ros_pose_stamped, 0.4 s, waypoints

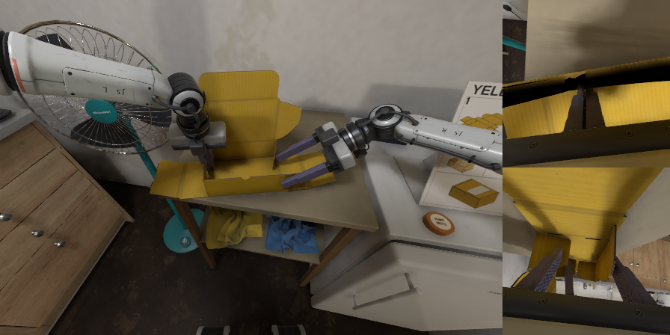R 494 -96 897, -3 82 -57, -100 -4 0, 87. L 537 123 867, 21 1 -98, 6 -100 0, 2. Base. Head -1 48. Camera 147 -1 1285, 68 -1 -74, -1 -100 0
right_pose: {position: {x: 0.4939, y: -0.0958, z: 0.8972}, orientation: {x: -0.638, y: 0.616, z: 0.334, w: 0.320}}
right_gripper: {position: 0.0870}
left_pose: {position: {x: 0.5372, y: 0.1227, z: 0.8669}, orientation: {x: -0.994, y: -0.032, z: -0.105, w: 0.003}}
left_gripper: {position: 0.0020}
base: {forward: 0.0000, left: 0.0000, turn_left: 0.000}
head: {pan: -0.012, tilt: 0.831}

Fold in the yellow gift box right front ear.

right_pose: {position: {x: 0.4998, y: -0.0708, z: 0.8945}, orientation: {x: -0.619, y: 0.600, z: 0.363, w: 0.353}}
right_gripper: {position: 0.1280}
left_pose: {position: {x: 0.5334, y: 0.1240, z: 0.8508}, orientation: {x: -0.995, y: -0.023, z: -0.095, w: 0.001}}
left_gripper: {position: 0.0000}
base: {forward: -0.0002, left: -0.0001, turn_left: 0.000}
